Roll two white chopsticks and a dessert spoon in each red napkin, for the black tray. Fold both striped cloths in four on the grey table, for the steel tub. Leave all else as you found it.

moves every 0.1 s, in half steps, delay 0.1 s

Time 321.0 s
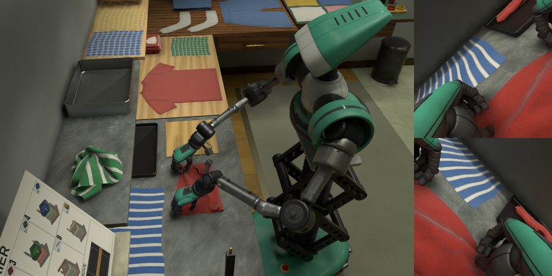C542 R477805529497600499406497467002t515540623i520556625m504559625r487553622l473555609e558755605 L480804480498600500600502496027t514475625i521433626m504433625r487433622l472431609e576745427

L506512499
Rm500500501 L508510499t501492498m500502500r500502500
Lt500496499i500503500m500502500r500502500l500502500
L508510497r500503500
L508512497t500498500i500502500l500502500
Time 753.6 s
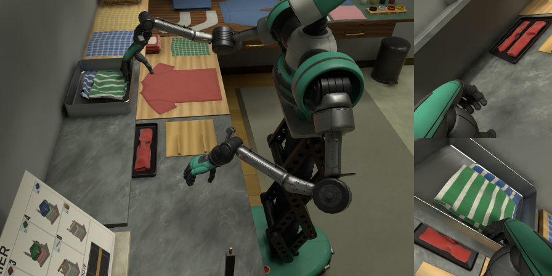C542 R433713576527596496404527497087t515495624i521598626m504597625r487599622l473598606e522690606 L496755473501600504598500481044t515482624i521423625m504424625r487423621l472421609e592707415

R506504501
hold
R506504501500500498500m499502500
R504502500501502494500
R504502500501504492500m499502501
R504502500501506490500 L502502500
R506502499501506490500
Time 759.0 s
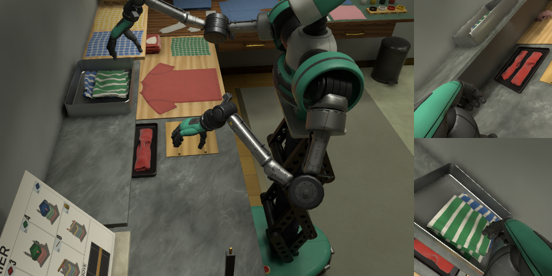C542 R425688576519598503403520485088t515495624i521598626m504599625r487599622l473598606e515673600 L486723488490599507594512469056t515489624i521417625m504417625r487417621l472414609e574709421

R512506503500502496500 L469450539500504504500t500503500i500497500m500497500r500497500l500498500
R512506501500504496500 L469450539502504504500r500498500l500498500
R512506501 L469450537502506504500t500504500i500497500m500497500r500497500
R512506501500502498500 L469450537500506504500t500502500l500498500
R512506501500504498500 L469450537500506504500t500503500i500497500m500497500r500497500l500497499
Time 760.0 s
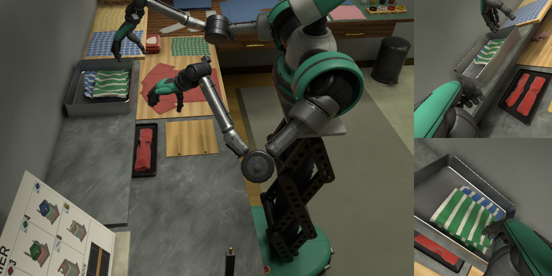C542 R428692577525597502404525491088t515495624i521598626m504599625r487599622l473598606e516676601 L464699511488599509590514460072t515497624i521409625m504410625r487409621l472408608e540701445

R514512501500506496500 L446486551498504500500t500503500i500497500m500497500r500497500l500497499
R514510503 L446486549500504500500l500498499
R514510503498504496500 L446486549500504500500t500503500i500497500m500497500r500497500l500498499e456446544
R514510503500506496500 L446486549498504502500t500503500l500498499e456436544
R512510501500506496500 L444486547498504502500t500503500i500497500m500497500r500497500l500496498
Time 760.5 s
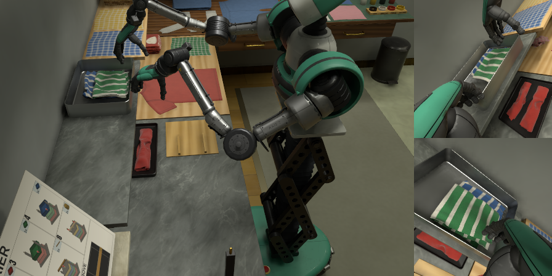C542 R430694578528596500404528495088t515495624i521598626m504599625r487599622l473598606e516677602 L451695524490599508589512456079t515500624i521406625m504406625r487406622l473406607e531693455

R512510501500504496500 L446488547500504500500m500497500
R512518501499506494500 L448502541500504498500t500502500i500498500r500498500l499496498
R512524501499506492500 L449518533498504496500i500498500m500498500r500498500l499495498
R510528499499506490500 L450526527498504496500i500499500e482440566
R510528497499506492500 L456528524500504496500e486430562
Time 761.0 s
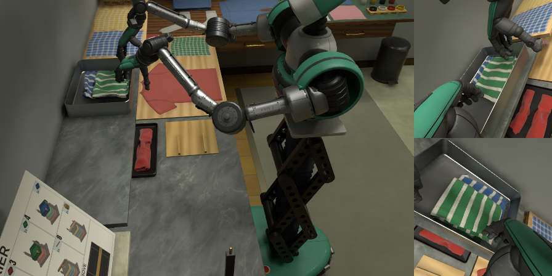C542 R432698578533594499406533500088t515495624i521598626m504599625r487599622l473598606e516678602 L436694535493600506587509452087t515504624i521402625m504402625r487402622l473405607e523680470

R508528497499506494500 L471534511500502498500e492448547
R508530499500504496500 L492544501500500498500e497472530
R508530499 L504550498e500492522
R508528499500502498500 L504544496500500500500e500492526
R508520501 L506530497e501490528
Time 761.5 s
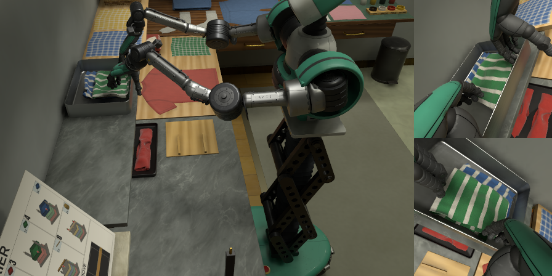C542 R432705578538592497408538504088t515495624i521598626m504599625r487599622l473598606e517680601 L428704539497600504586505450088t515504624i521402625m504402625r487401622l472401605e522672475

hold
hold
hold
Lt500502500i500498500m500498500r500498500l500499499
R506502497 L512504497500500498500
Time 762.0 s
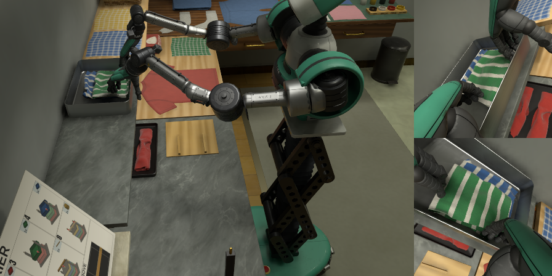C542 R432708578539592497408539504088t515495624i521598626m504599625r487599622l473598606e517681601 L427708539497600504586505450088t515504624i521402625m504402625r487401622l472401605e522672475

R506504499 L514508497t500503500i500498500m500497500r501498500l500498499
R508506499 L516510499498500498500t500503500i500498500m500497500r501497500l500496498e498484522
R508508499 L516510497498500498500i500498500e496482522
R508508499 L514506495498500498500t501503500i500497500m501497500r500496500l500496498e498482524
L516508497500500496500e500486526
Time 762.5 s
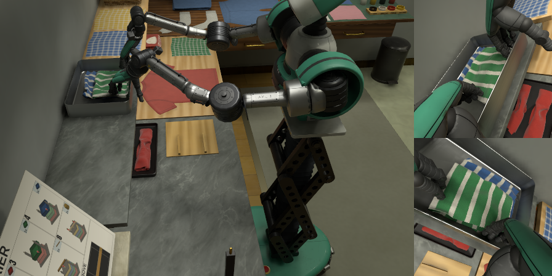C542 R432709578539592497408539504088t515495624i521598626m504599625r487599622l473598606e517682601 L429710539499600503586502449096t515509624i521397625m504397626r488397622l472398604e521671474

R508506499 L514510497e500490526
L512510497m500499500e499490528
R508506499 L510508499498500500500e501490532
L510508499498500498500e501488536
R508506501 L512512499e501490532
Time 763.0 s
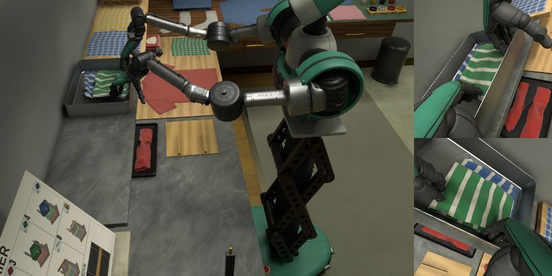C542 R433710578539592497408539504088t515495624i521598626m504599625r487599622l473598606e517682601 L429712539500600502586501450096t515511624i521396625m504396626r488395622l472396603e521670474

R506504501 L510508497
hold
hold
hold
R508500499 L512500499
hold
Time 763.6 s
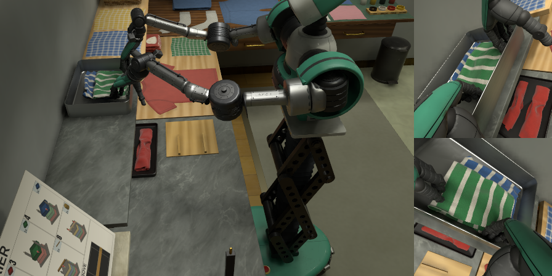C542 R433710578539592497408539504088t515495624i521598626m504599625r487599622l473598606e518683601 L429714539501600502586500450096t515511624i521396625m504396626r488395622l472396603e521669474

hold
R508504499 L510500497
hold
R508504499
L510500497
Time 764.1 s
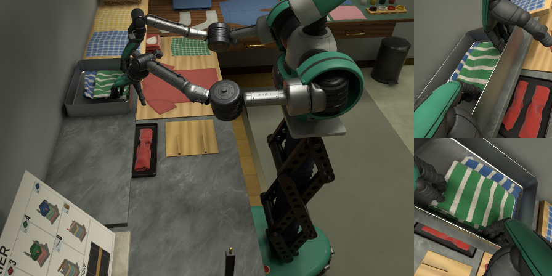C542 R433711578539592497408539504088t515495624i521598626m504599625r487599622l473598606e518683601 L429714539501600502586500450096t515511624i521396625m504395626r488395622l472396603e521670474

R508504499
hold
R508504501
Lm500500499
R508506499 L510502499
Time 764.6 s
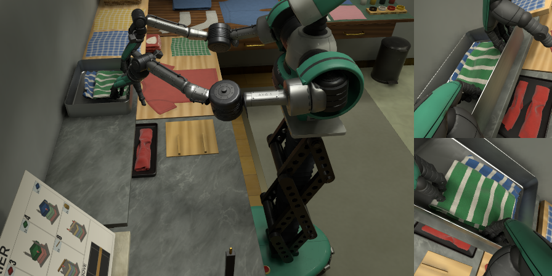C542 R433711578539592497408539504088t515495624i521598626m504599625r487599622l473598606e518684601 L429714539501600502586500450096t515511624i521396625m504395626r488395622l472396603e521670474

hold
L510500497
Lm500500501
Rm499500500
hold
Lm500501500
hold
Ri499500499
hold
Rm500501500 L510502499
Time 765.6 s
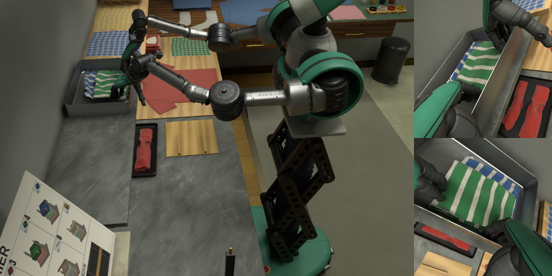C542 R433711578538592497408538504087t515495624i521598625m504598625r487599622l473598606e518684601 L429714539501600502586500450096t515511624i521396625m504396625r488395622l472396603e521670474

hold
Ri501500500
L510500497
R506506501i501500501
Rm501501501
L510502497
Ri500501500 L509502493m499500501
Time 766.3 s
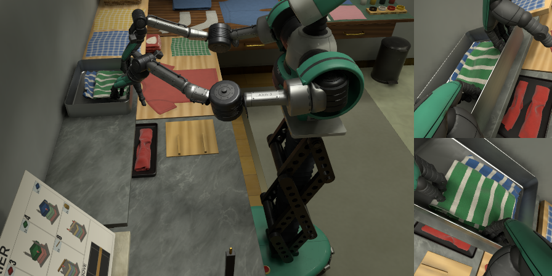C542 R433711578538592497408538504087t515495624i521598626m504598625r487599622l473598606e518684602 L430715539501600502586500450096t515511624i521396625m504396625r488395622l472396603e521670474

R504506500 L509502491
L509502489
R504506500 L509502489
R502506502m499502500 L507502489m500502500
Ri499501499 L507502489
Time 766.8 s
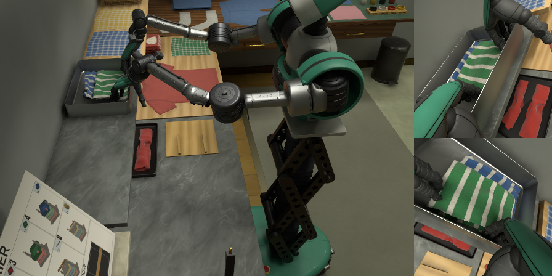C542 R433711578538592497408538504087t515495624i521598626m505597626r487599622l473598606e518684601 L430715537501600502586500449096t515511624i521396625m503395626r488395622l472396603e521670472

R502506500m499503499 L507502489m500502500
Rm499504499 L507500491
R502506502 L507500491m500501500
Rm500504500 L509500491
R504506502i500501500 L509502491m500499500
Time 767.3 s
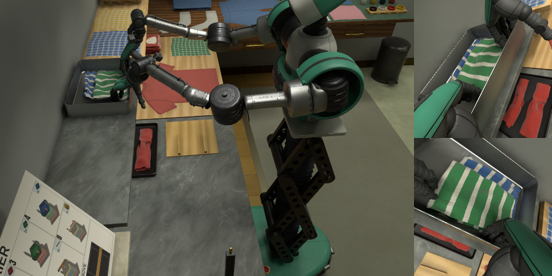C542 R432712578538592497408538504087t515495624i520598625m503598625r487599622l473598606e518683601 L430715535501600502586500450096t515511624i521396625m504397626r488395622l472396603e521671471

R504506502 L507502491
L507500491
R504506502 L507500493
Ri501501500m500504501
hold
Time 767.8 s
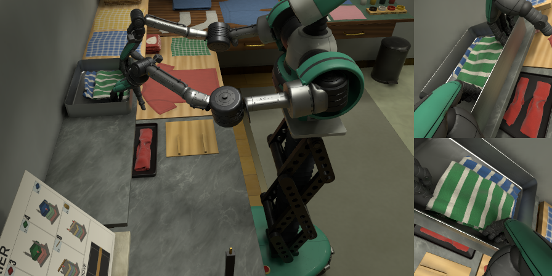C542 R432711578538592497408538504088t515495624i521599625m504598625r487599622l473598606e517683600 L430715533501600502586500450096t515511624i521396625m504396626r488395622l472396603e521671469

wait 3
Ri500499500m501504500 L506494499
L506486499498498500500
L508482499
L508484503496500502500
Rm500504500 L507490509496500502500
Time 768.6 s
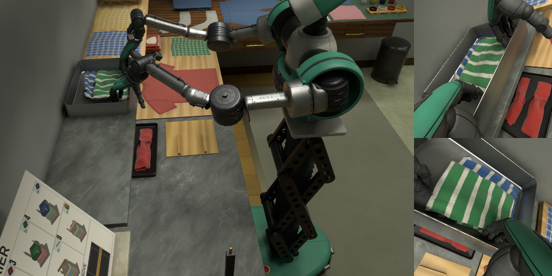C542 R432711579538592497408538504088t515495624i521598625m504598626r487599622l473598606e517683600 L430713533501600501587500450096t515511624i521396625m504396626r488395622l472396603e521670469

R506508499 L508494517496500502500
L508496521496500502500e499480550
L508498521496500502500e499478550
L506502520e499482554
L507512515
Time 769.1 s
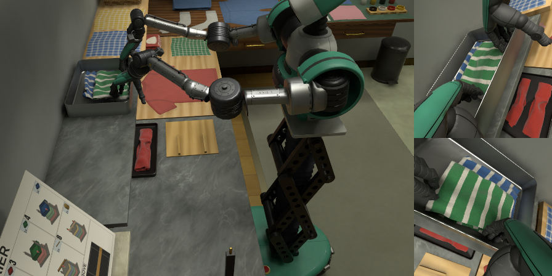C542 R431711578538592497408538504087t515495624i521598625m504598626r487599622l473598606e517682600 L430711538499600497587500450096t515511624i521396625m504396626r488395622l472396603e521666473

L507506509
Rm500505499 L508504503
hold
hold
L510500497
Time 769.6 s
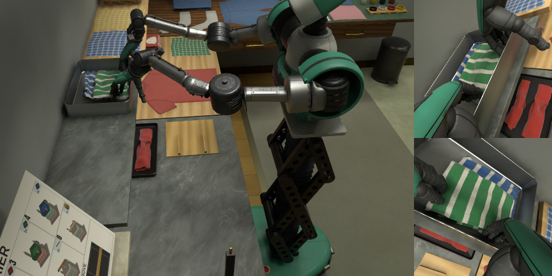C542 R431711578538592497408538504088t515495624i521598625m504599625r487599622l473598606e517682600 L429712541499600497587500450096t515511624i521396625m504396626r488395622l472396603e521665476

hold
L510502497
Rm499504501 L510506497
L508508497
Ri499501501 L508508497e501496534
Ri500501500 L510508499e501494532
Rm500503500
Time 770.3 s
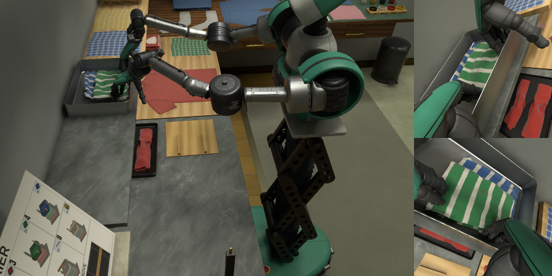C542 R431711578538592497408538504088t515495624i521599626m504599625r487599622l473598606e517682600 L429714540499600497587500450096t515511624i521396625m504396626r488395622l472396603e521665476

L510504497
hold
L510504497m501500499
L510506497
hold
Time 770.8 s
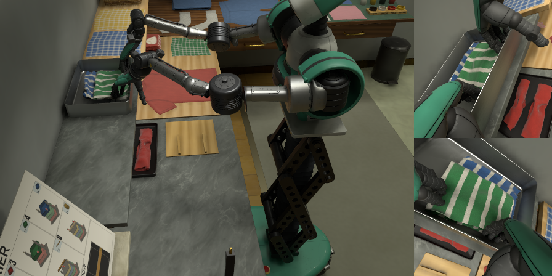C542 R431711578538592497408538504088t515495624i521599625m504599625r487599622l473598606e517682600 L430714540498600497587500450096t515511624i521396625m504395625r488395622l472396603e521665476

L508506497
R506502499500500500500 L508500499m500501501
hold
R504504502m501502500
Rm501501500
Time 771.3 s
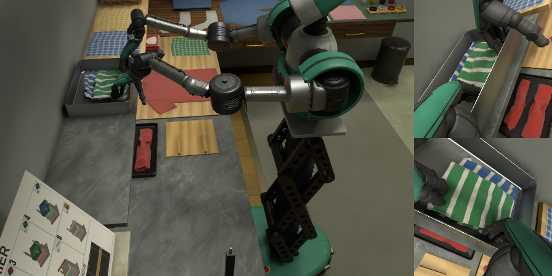C542 R432711578538593498407538504089t515495624i521599625m504600625r487599622l473598606e517683600 L429714541498600497587500450096t515511624i521396625m504396625r488395622l472396603e521665476

hold
Rm500501500
hold
Rm500500501 L510502497
L510502495m501500501
L511502493
L511502491
R504504500m500500499 L509502489
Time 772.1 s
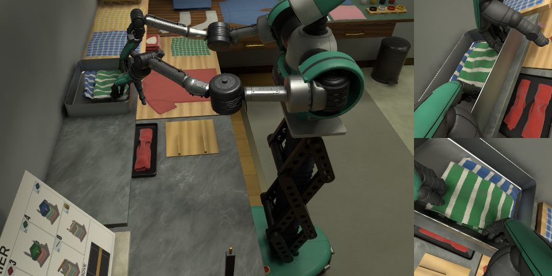C542 R431711578538593497407538504088t515495624i521599625m504599626r487599622l473598606e517682600 L429714540498600497587500450096t515511624i521396625m504395626r488395622l472396603e521665475

L509502489
R504504502m499500499 L509504489m499502500
L509504489
R504502500 L509502489
Ri499500500 L509502487498498498500m498503500
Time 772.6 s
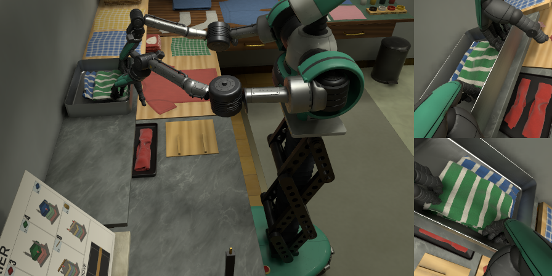C542 R431711579538593497408538504088t515495624i521599625m504598625r487599622l473598606e517682600 L429714539498600498587501450096t515511624i521396625m505394625r488395622l472396603e521665473

R504502500 L509502487
L509502489
Rm500501501 L509502489m499503501
R504502500 L509502489
L509502489
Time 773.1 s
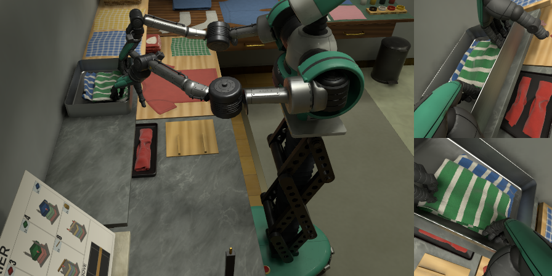C542 R430711579538593497408538504088t515495624i521598625m504598625r487599622l473598606e517681600 L430714536498600497587500450096t515511624i521396625m504395625r488395622l472396603e521665471

hold
R506504501m501501500 L507502493
hold
hold
Rm500502500
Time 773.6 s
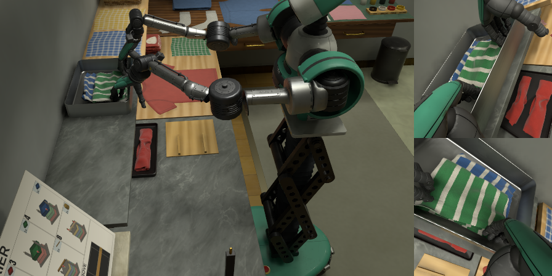C542 R430711579538593497408538504087t515495624i521598625m504598626r487599622l473598606e517681600 L430714535498600497587500450096t515511624i521396625m504396625r488395622l472396603e521665471

Ri501500500
Lm500503501
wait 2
Rm499503499
hold
L507504493m500502500
L507504491
L509502491
Ri499500500 L509502491
Rm500501501 L507502491
